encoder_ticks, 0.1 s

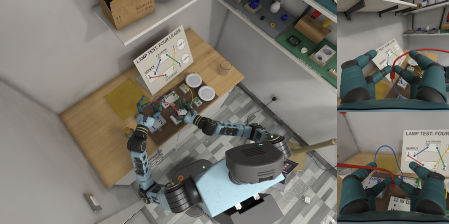R joints 20 23 -55 125 -18 -53 137, 489 42 229, 86 47 -21, 47 -88 -2, 66, tips 19 -41 131, 19 41 131, -19 9 127, -19 -9 127. L joints 10 25 10 134 64 -60 65, 511 172 383, 77 -63 -8, -64 -75 -17, 66, tips 19 41 131, 19 -41 131, -19 -9 127, -19 9 127. Torso joints 824. Base. Camera 130 257 1260, 32 -15 -94, -42 -91 0
2280,2310,1417,3474,1841,1443,3612,66,19,-41,131,19,41,131,-19,9,127,-19,-9,127,2159,2329,2157,3573,2778,1369,2782,66,19,41,131,19,-41,131,-19,-9,127,-19,9,127,824,0,0,2048

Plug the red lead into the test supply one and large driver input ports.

2252,2303,1395,3441,1764,1462,3643,66,19,-41,131,19,42,131,-19,-5,119,-19,5,120,2031,2266,2177,3558,2788,1438,2748,66,19,41,130,19,-41,131,-19,4,119,-19,-5,120,824,0,0,2048
